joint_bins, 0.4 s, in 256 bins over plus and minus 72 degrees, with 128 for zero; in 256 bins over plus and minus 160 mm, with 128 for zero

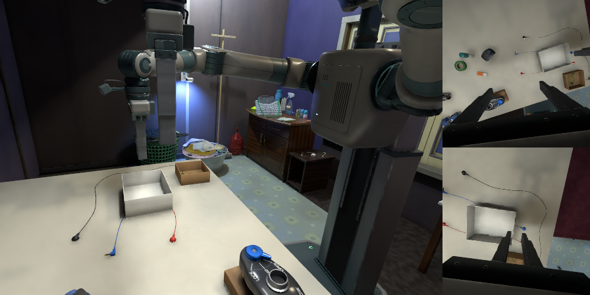R joints 96 7 -101 55 -79 86 -142, 752 -29 110, -1 0 -100, 17 -99 0, 28. L joints 114 37 -102 79 -72 97 -140, 683 283 278, 0 0 -100, 0 -100 0, 128. Torso joints 636. Camera 692 700 383, -24 -91 -33, -97 24 5

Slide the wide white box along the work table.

127 127 128 126 128 128 128 57 128 128 128 128 128 128 128 255 128
